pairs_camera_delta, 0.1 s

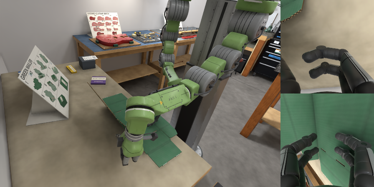R 24 144 829, -67 74 -4, 45 45 77, 39, tips 19 -29 147, 18 25 147, -18 25 146, -18 -29 147. L -50 248 580, -20 79 58, 28 61 -74, 62, tips 18 -25 95, 18 -103 128, -18 -104 128, -18 -22 98. Base. Camera 611, 9 -83 -56

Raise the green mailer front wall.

R: position x=-3 y=+10 z=+8 rotation rx=-0.5 ry=-0.2 rz=+0.8 grip=+17 thumb thumb_x=+0 thumb_y=+0 thumb_z=+0 index index_x=+0 index_y=+18 index_z=+1 middle middle_x=+0 middle_y=+18 middle_z=+2 ring ring_x=+0 ring_y=+0 ring_z=+0 | L: position x=+4 y=-18 z=+17 rotation rx=+0.3 ry=+3.3 rz=-2.2 grip=-1 index index_x=+0 index_y=+1 index_z=+0 middle middle_x=+0 middle_y=+0 middle_z=+0 ring ring_x=+0 ring_y=+0 ring_z=+0 | base forward=+0 left=+0 turn_left=+0.0
